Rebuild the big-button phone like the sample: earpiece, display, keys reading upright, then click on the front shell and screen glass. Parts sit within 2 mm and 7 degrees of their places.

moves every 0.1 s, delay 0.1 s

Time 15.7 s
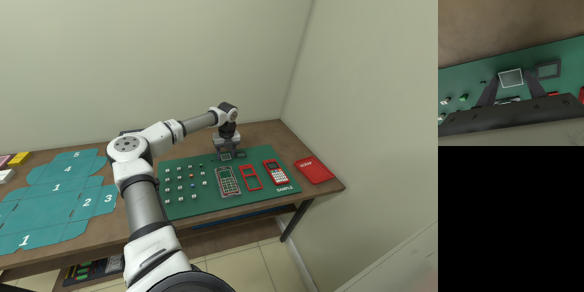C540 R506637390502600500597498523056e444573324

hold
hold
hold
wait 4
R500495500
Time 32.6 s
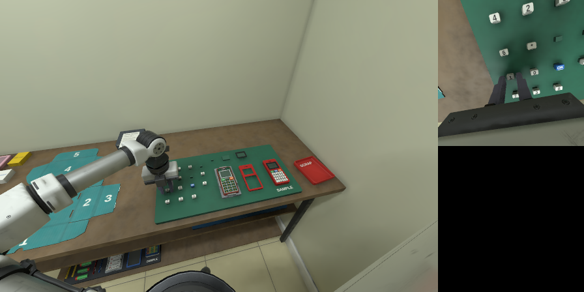C540 R449637343501600500597500523023e403569266

hold
hold
hold
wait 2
R500495500
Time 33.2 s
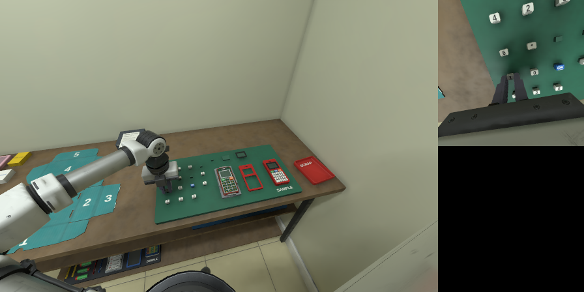C540 R449637343501600500597500523014e403569266

R502489501
R509484501
R519482502
R532486504
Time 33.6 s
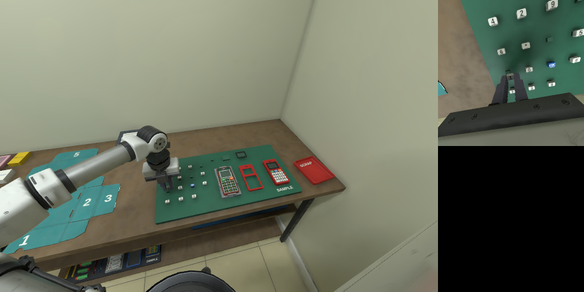C540 R452632344500600500597500523014e403567266

R542493506
R548498507
R549500507
R549500506
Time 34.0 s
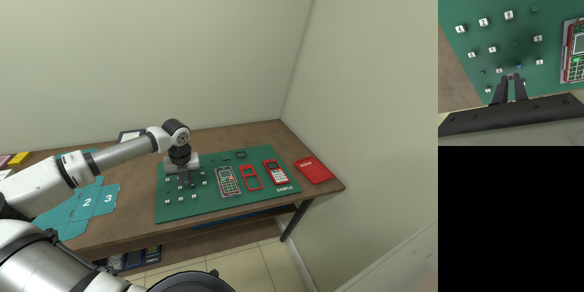C540 R473629347500600500597500523014e409563282

R549500506
R549501507
R547502507
R540504505
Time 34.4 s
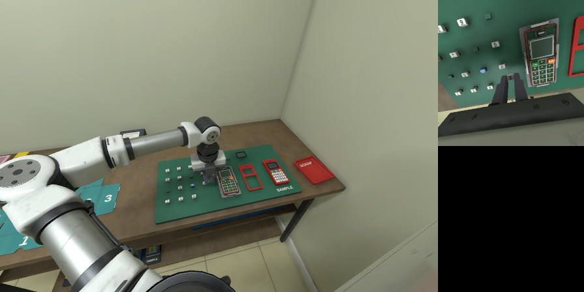C540 R492629349500600499597500523014e416563295

R531507504
R519510502
R508510501
R502506500
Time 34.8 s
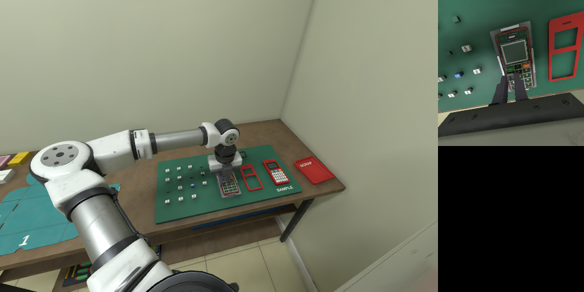C540 R503632350501600499597500523014e424564306

hold
hold
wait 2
R500502500
R500504500
